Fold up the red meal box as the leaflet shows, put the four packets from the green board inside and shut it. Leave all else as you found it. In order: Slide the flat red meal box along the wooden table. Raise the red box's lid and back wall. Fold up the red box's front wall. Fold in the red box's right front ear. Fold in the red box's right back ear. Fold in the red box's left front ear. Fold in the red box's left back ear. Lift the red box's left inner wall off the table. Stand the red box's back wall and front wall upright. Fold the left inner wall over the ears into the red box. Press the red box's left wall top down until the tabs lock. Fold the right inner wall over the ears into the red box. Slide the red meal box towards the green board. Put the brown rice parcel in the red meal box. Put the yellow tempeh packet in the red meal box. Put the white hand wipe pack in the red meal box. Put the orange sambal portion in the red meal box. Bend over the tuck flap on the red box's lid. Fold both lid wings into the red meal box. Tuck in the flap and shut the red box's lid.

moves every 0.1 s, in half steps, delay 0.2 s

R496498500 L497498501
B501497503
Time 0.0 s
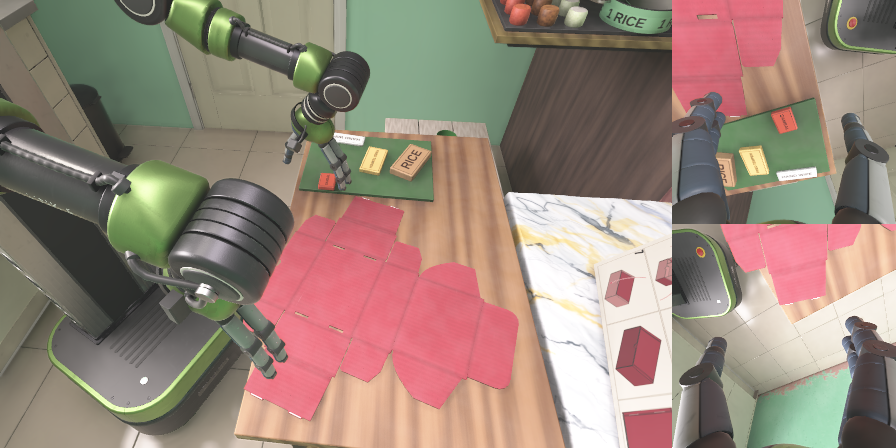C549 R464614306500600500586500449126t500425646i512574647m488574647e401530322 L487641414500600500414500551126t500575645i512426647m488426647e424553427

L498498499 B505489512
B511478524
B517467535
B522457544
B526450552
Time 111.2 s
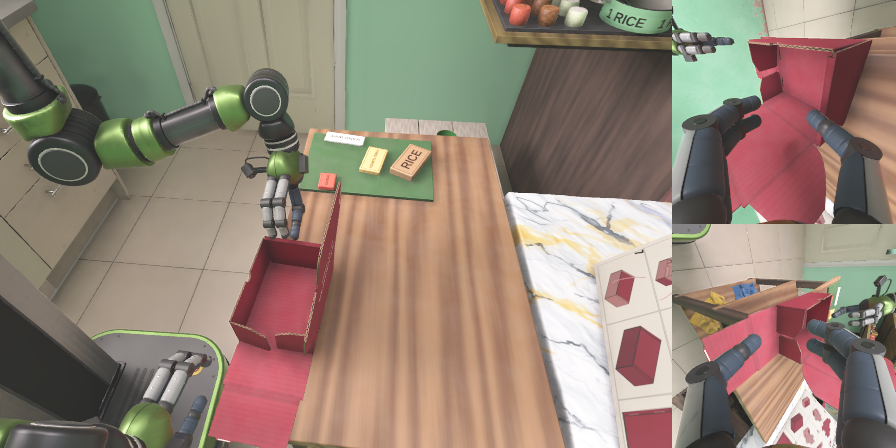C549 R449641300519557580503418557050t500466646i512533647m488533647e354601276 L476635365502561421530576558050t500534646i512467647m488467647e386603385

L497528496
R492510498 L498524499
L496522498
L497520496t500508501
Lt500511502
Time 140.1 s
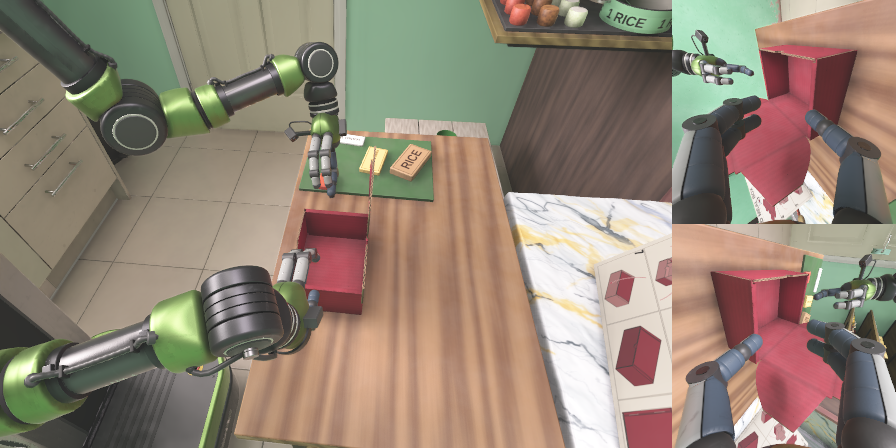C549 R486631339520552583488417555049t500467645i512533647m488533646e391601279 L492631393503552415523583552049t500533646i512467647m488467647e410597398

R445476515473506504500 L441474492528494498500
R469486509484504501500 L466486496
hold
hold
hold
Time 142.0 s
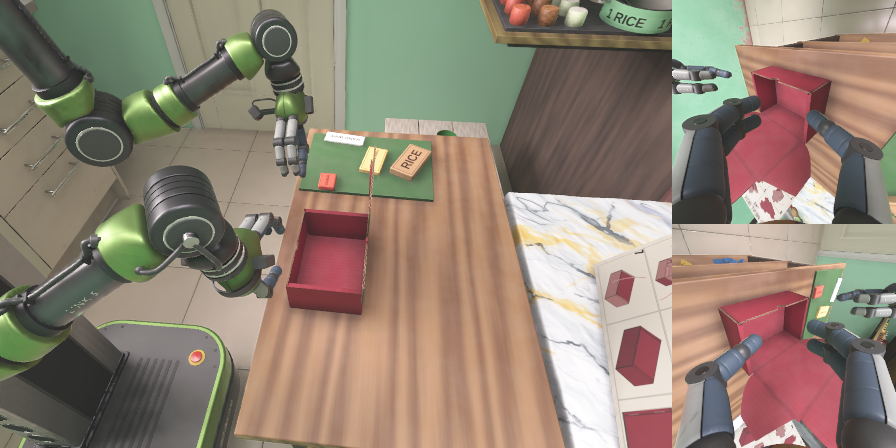C549 R473625349524569568494431572050t500466645i512533647m488533646e384602288 L479625399506570429523569569050t500534645i512467647m488467647e395601397

B493550488
R499500493502500501500 B495540490
B497527493
B499512497
hold
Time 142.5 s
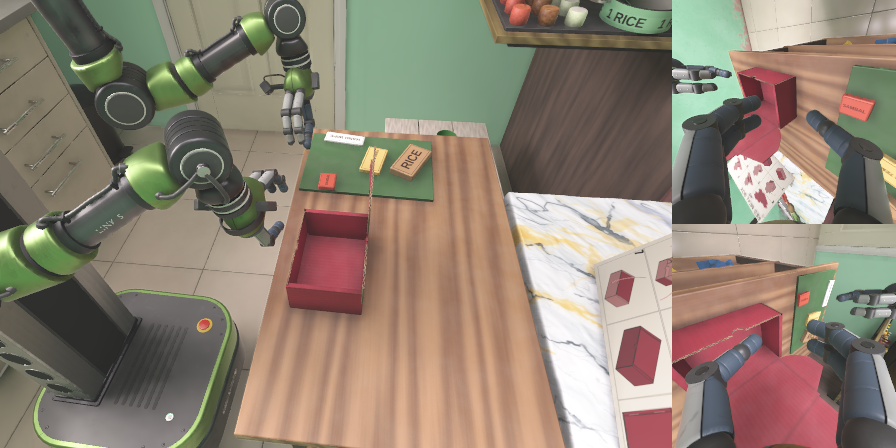C549 R472626372527569567497431573050t500466645i512533647m488533646e381602314 L480626422503569428525569567050t500534645i512467647m488467647e396601422

hold
hold
hold
hold
hold
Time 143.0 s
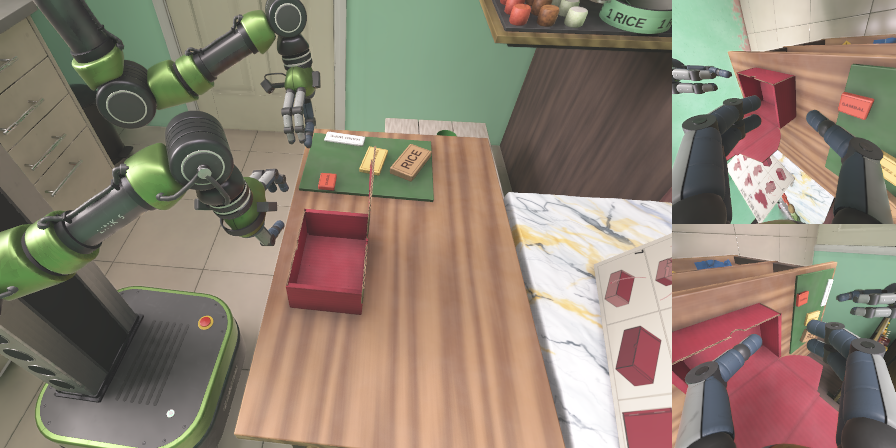C549 R472626372527569567497431572050t500466645i512533647m488533646e381602316 L481625421503569428526569568050t500534645i512467647m488467647e396601425

R498498499
hold
hold
hold
hold
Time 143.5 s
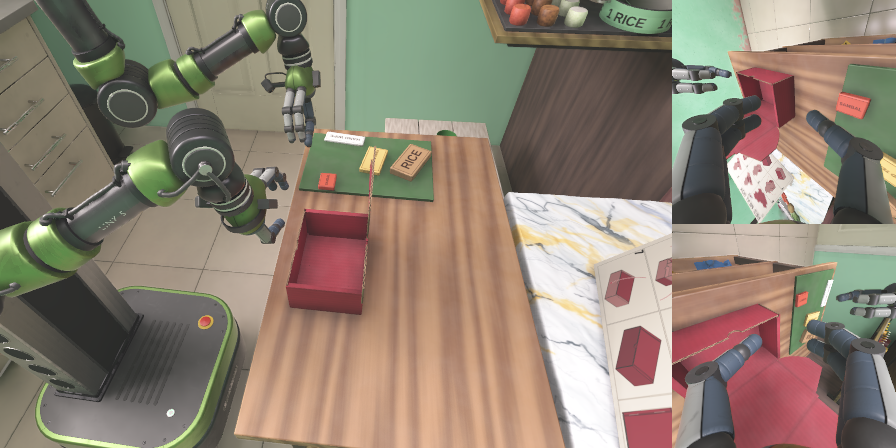C549 R472626372527569567497431572050t500466645i512533647m488533646e381602317 L481625422503569428526569567050t500534645i512467647m488467647e396601425

R487488478 L511504505494478499500t500504500i500497500m500497500
R478476451 L526508511488452501500t500509500i500491500m500491500
R472468414496500500500 L539514516479422501500
R474468388493500501500 L545516517475402501500
R481474371487500503500 L550520517470390501500
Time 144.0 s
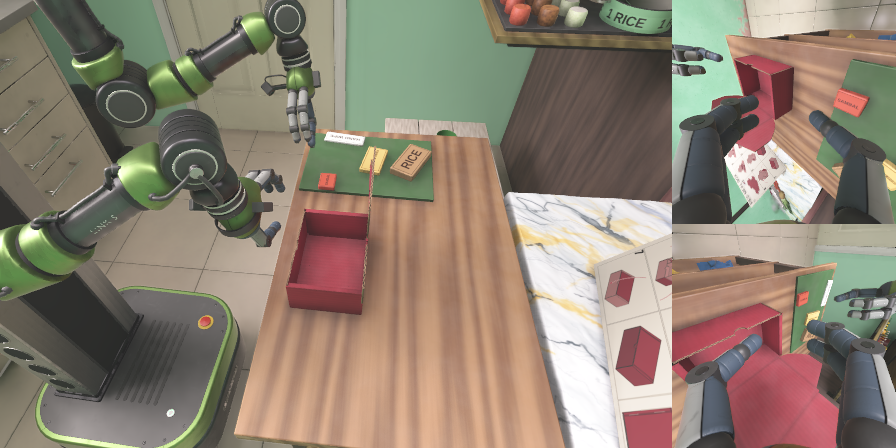C549 R471623368527569567497431572050t500466645i512533647m488533646e379602316 L484626423514566427515572568059t500539645i512462647m488463647e395602425

R490482362485498503500 L553520518466386501500
R497486361483498503500 L554520517462384503500
R500490363480498503500 L554520517460384504500
R500490377483500503500 L555520515457386505500
R500492399486500502500 L555518515455386504500
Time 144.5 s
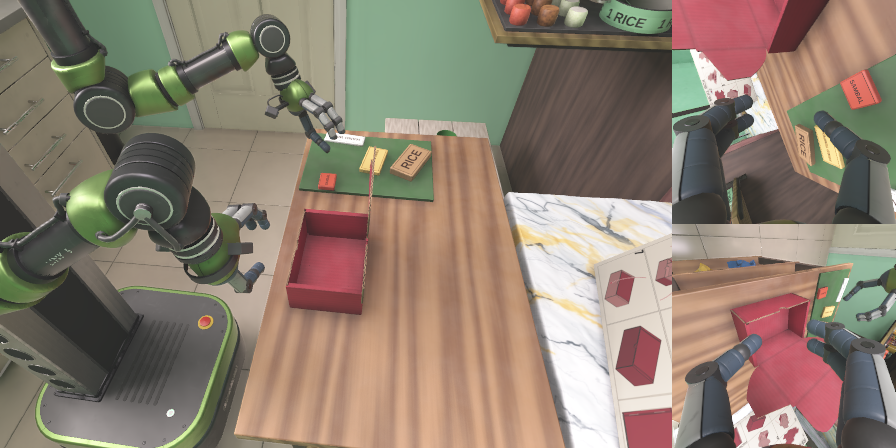C549 R468619341525575561498438578050t500466645i512533647m488533646e376602312 L496630427566552445468585542067t500543645i512458647m488458647e386603422

R500494435 L555518515453388505500
L557516516450388506500
R499498488497500501500 L557516516447390507500
L560516515447392507500
L560516515444392507500
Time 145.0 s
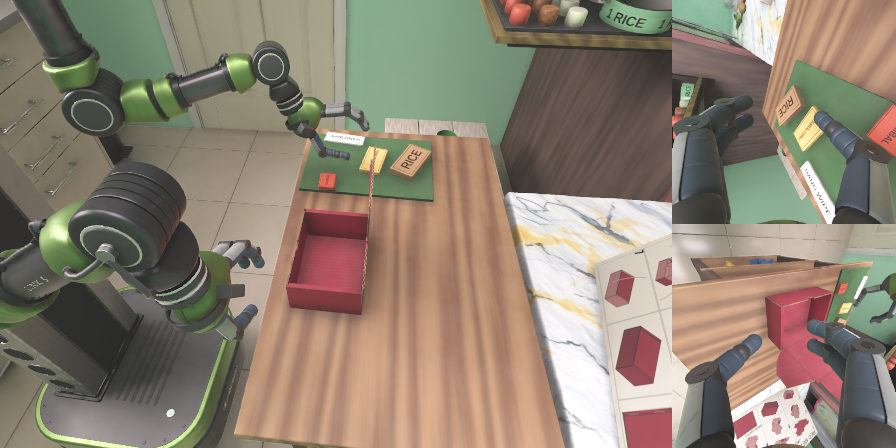C549 R468618325524580555498443582050t500466645i512533647m488533646e377602310 L508634431589545490454588485067t500543645i512458647m488458647e382603421

L561514513442394508500
L560514515439394509500
L562514516436396510500
L562512519436398510500
L562512519434398511500
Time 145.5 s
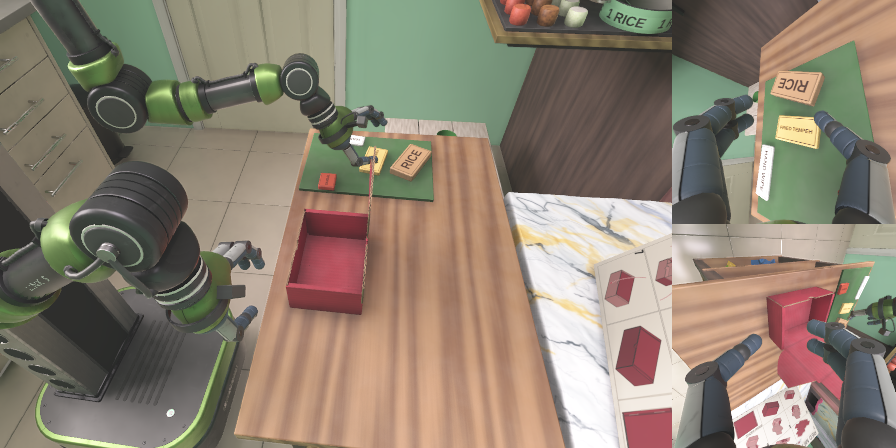C549 R468618325524580555498444583050t500466645i512533647m488533646e377602310 L522638436572558539490564424067t500543645i512458647m488458647e395602421

L562512520432400510500
L562512520429400511500
L562512523429402511500
L560510524429406511500
L552510522435418509500
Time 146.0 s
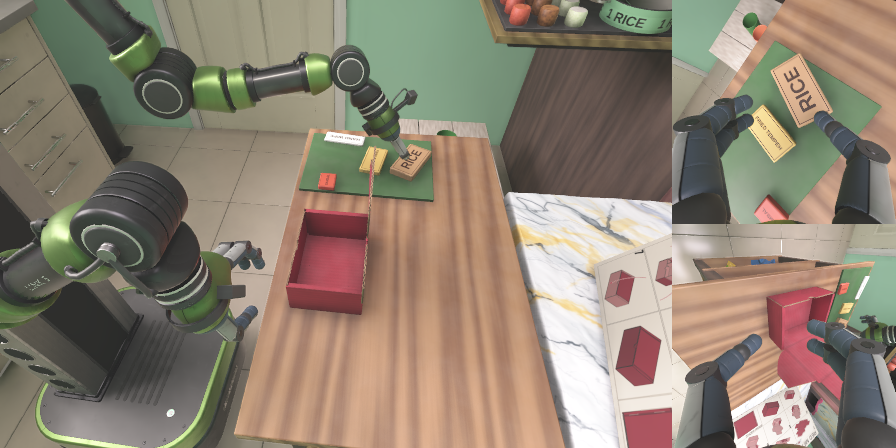C549 R468618325524580555498444583050t500466645i512533647m488533646e377602310 L535642440533584544549524416067t500543645i512458647m488458647e419595423

L543506517445432506500
L526504511464456504500
hold
hold
hold
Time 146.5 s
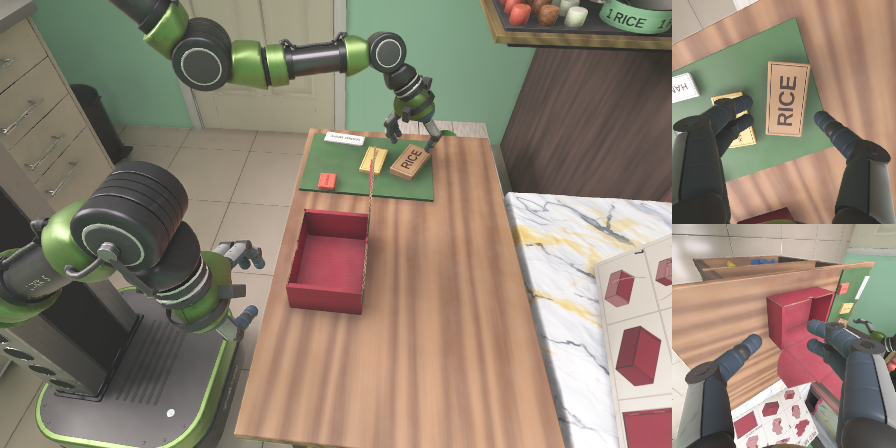C549 R468618325524580555498444583050t500466645i512533647m488533646e377602310 L544644443511598518584501446067t500543645i512458647m488458647e437584429

hold
L502512501t500503500i500497500m500497500
L504530505500502500500
L506550505
L506564505500502500500i500499500
L503562504
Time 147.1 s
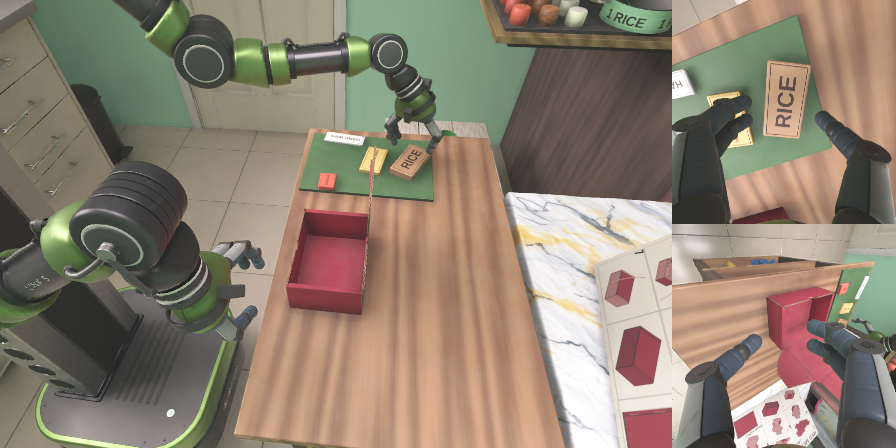C549 R468618325524580555498444583050t500466645i512533647m488533646e377602310 L544646444511598518585500447071t500544645i512456647m488457647e438583429

L501554503
L497534501
hold
hold
hold
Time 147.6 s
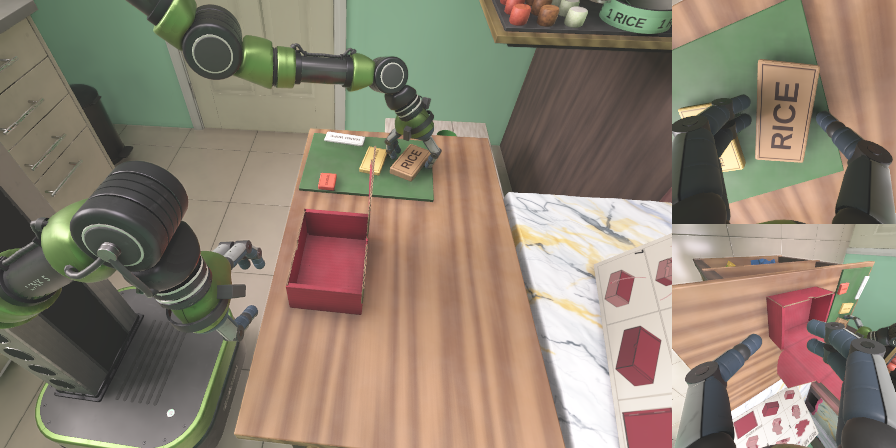C549 R468618325524580555498444583050t500466645i512533647m488533646e377602310 L546658445511598517584500446072t500545645i512456647m488456647e443579431

hold
Lt500491500i500508500m500508500
Lt500488500i500512500m500512500
Lt500488500i500512500
Lt500488500i500512500m500512500
Lt500488500i500512500m500512500
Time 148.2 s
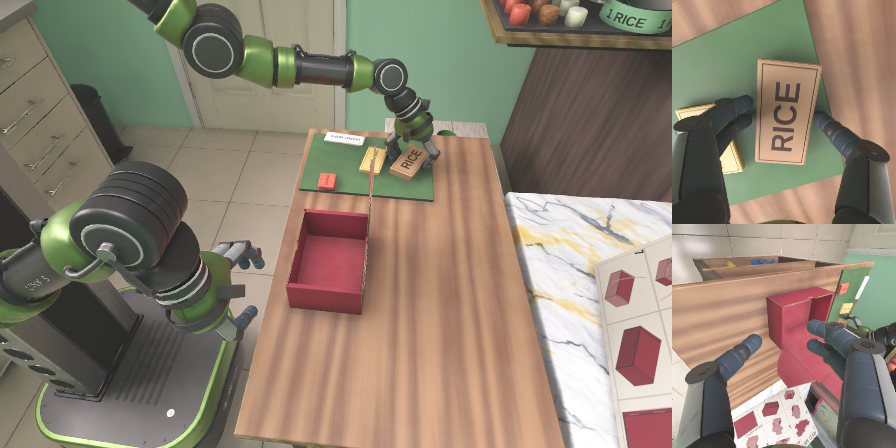C549 R468618325524580555498444583050t500466645i512533647m488533646e377602310 L545659445511598518584500446063t500539645i512461647m488458647e443579431

Lt500493500i500507500m500512500
Lt500498500i500506500m500512500
Lt500499499i500503499m500503499
Lt500495499i500505499m500503499
hold
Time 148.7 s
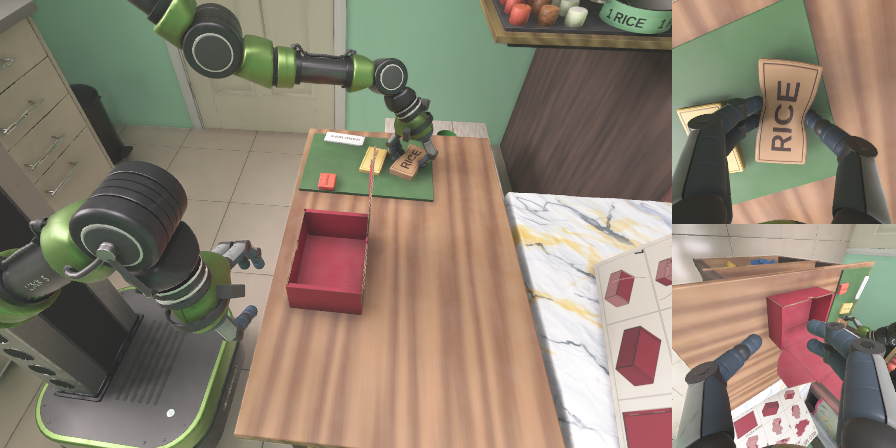C549 R468618325524580555498444583050t500466645i512533647m488533646e377602310 L545658445510598518584501446044t500530646i512471648m488468647e443579431

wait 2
L498498499
L498492499
L498484499
L498474499
L498458499t500496499
L498436499i500504499
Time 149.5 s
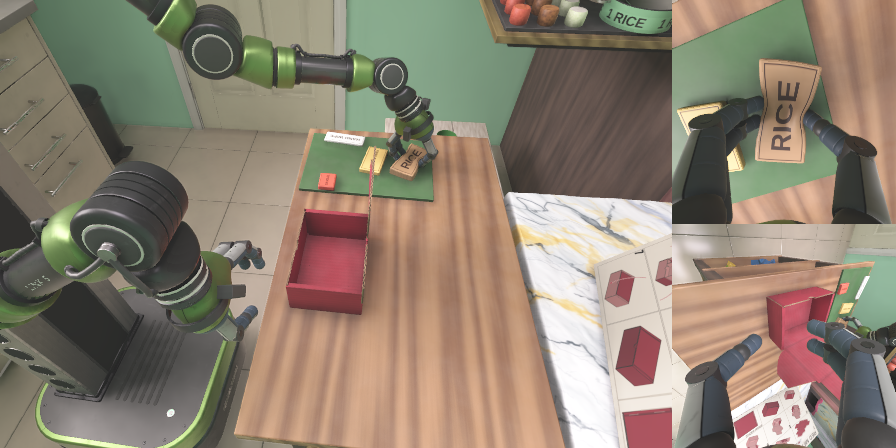C549 R468618325524580555498444583050t500466645i512533647m488533646e377602310 L545658445511598517584500446041t500528645i512472647m488469647e442579430

L498418499
L498408499i500504499
L496422498
L498450499
hold
